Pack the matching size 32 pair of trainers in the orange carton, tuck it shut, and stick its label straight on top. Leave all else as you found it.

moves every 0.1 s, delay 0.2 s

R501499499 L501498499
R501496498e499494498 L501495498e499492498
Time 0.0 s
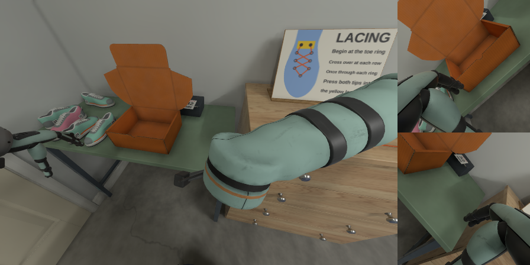C543 R510579296500600500512500599080t513490603i518589604m503590605e580520282 L405572303500600500488500401081t513510603i518411604m503411605e364564227

R501489498501500500500e498479492 L501488497501500500500e498478492
R501480497e497467487 L500480497e497465489
R500474496e497462485 L500475496e497458490
R500471498e498462484 L501471497e498456493
R501475500e499469487 L501475499e498464496
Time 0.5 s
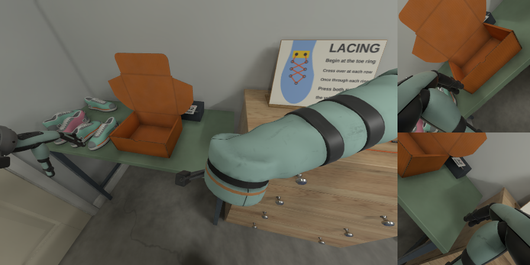C542 R510580299500600501512499599080t513490603i518589604m503590605e579518282 L406572306500600501488501401081t513510603i518411604m503411605e364562228

R502478500e499473489 L501478501e499469497
R501480500e498474490 L501479501e499470496
R501482499e497478492 L501482499e499474496
R501482499e498478492 L501482498e499475497
R501482499e497478493 L501481499e500474498
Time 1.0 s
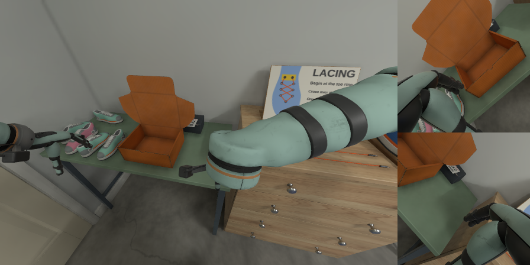C538 R511581307500600500512500599080t513490603i518589604m503590605e579513283 L407574314500600500487501401081t513510603i518411604m503411605e364555233

R501482499e497477493 L501481499e500472498
R501483500e496476493 L501482499e500471497
R501489500e496481495 L501488500e500475498
Re497490498 L501495500500500500500
R501499500499500500500
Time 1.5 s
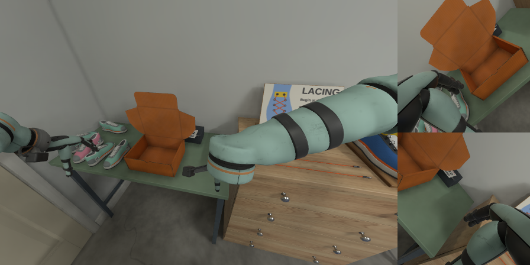C535 R512585314500600500512499599080t513490603i518589604m503590605e579514285 L408578321500600501487501401081t513510603i518411604m503411605e365554238

R501499500
L501497499500500500500
hold
R501498497500499501500t500503501i500497501m500497500 L501498497501501499500t500497501i500503501m500503500
R501501494497495502500t500509501i500491501m500491500 L502501496502503496500t500492501i500509501m500509500
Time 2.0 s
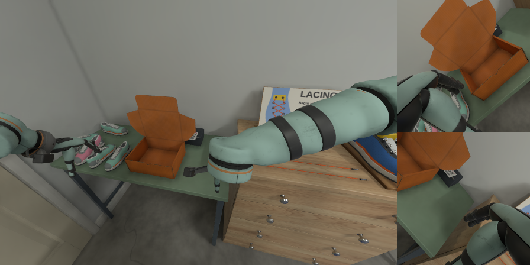C535 R512587315500600499512501599080t513490603i518589604m503590605e578513285 L408579321500600500487500401081t513510603i518411604m503411605e365552238

R502504492494489503500t500512501i500489501m500488500 L502505496505505492500t500489501i500511501m500512500
R503508491492483506500t500511500i500489500m500488500 L500510501511508488500t500489502i500506501m500504500
R504511490490479509500t500510501i500495501m500498500 L496514507515509485500t500499500i500499500m500501500e507563484
R506511490490477513500t500501500i500499500m500499500 L492515516518507486500t500499500i500501500m500501500
R508509491491478516500t500506500i500497500m500498500 L488515525520503489500t500485500i500511500m500507500
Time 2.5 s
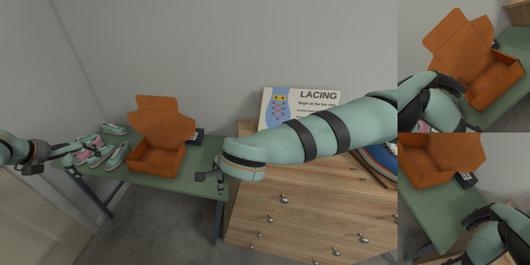C535 R513590311495599489492511599061t513502605i518576606m503577605e585517285 L408583322515598511479514403066t513499605i518421606m503420605e365564233

R510505493494481518500t501518498i500488499m500492499 L484518536520498492500t500501499i500500499m500502500
R511500494497484521500t500499500i500501500m500498500 L481522546517494495500t500498500i500501500m500502500
R513495495499489524500i500503500 L481527554511491499500t500506499i500496499m500499500e525537534
R514490496500494526500 L484531558505489502500e523526543
R515483499500499529500 L489533559498489504500e520512550
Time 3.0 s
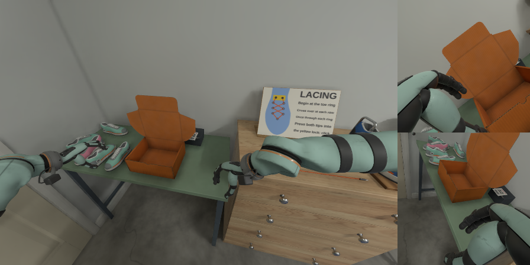C535 R516593307471591472453512588048t513511605i518571606m503573605e607533278 L400595343530586542484548414060t513496605i518423606m504423605e375595236

R517476502499504532500 L494533559491490506500e518500557
R520468507497510533500 L499528554485491508500e518489561
R522464511495515534500 L502522548481491509500e521481561
R525460515492518535500 L503514539478491510500e523474560
R528459518489520535500 L503507529477492510500
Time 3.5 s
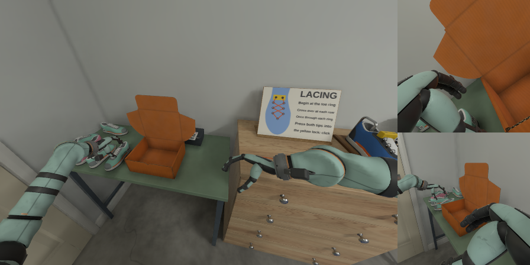C535 R523580309425561475460488591058t513504605i518575606m503575605e624546259 L396613374516593532494534406063t513498605i518423605m504423605e385600264

R532460521487521535500 L502500517481493509500
R534462523485521535500 L500495508487495506500
R537466523484520535500 L498494502493497503500
R540469524482520536500 L498496499
R544474524480520537500
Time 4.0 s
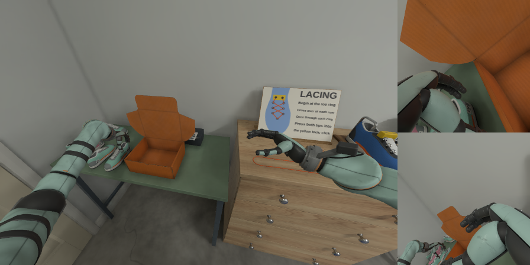C535 R539558322400501503503499600058t513504605i518575606m503575605e631560243 L397617385501600501502500400063t513498605i518423605m504423605e396587288

R547480524480519538500
R550486523479519539500
R551492521477518541500
R550500518477517542500
R548506515477517543500
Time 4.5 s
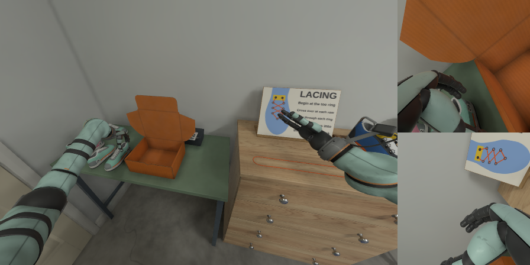C535 R565545337428448546521547586058t513504605i518575606m503575605e632564237 L396617385500600500503500400063t513498605i518423605m504423605e397586290

R544513511477517544500
R540519507477516544500
R534524503477515544500
R527527499476515545500
R519530495476514544500
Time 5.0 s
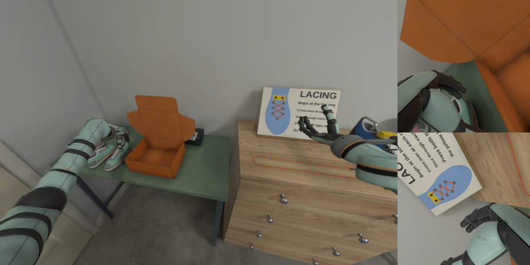C535 R592553345495446584487584553058t513504605i518575606m503575605e633562234 L396617385500600500503500400063t513498605i518423605m504423605e397586290

R512531491476514543500
R504531487475514543500
R496529483474513542500
R488526480474512541500
R482523477473512540500
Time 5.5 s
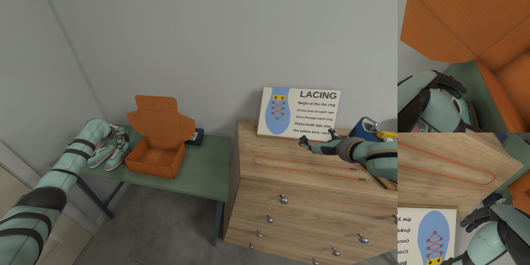C535 R600572341542507591431567527058t513504605i518575606m503575605e633558233 L396617385500600500503500400063t513498605i518423605m504423605e397586290

R476517473471512539500e499496505
R471511470470510539500
R469506469471508536500
R471500470473507530500
R477496476478504522500
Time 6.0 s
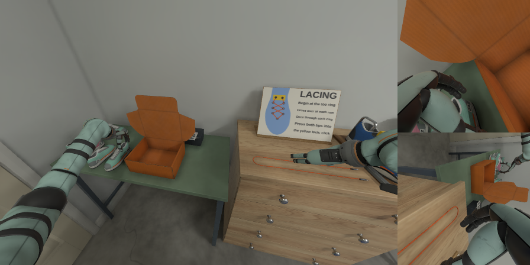C535 R588585326527577558404516524058t513504605i518575606m503575605e633553234 L396617385500600500503500400063t513498605i518423605m504423605e397586290

R485495484485502515500
R493497492493501508500
R498498497498500503500
hold
hold
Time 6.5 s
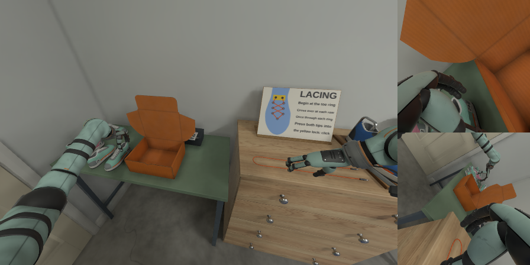C535 R578585316504595531404494529058t513504605i518575606m503575605e633551234 L396617385500600500503500400063t513498605i518423605m504423605e397586290

R500499499
hold
L500497498
R500498498
L500497498
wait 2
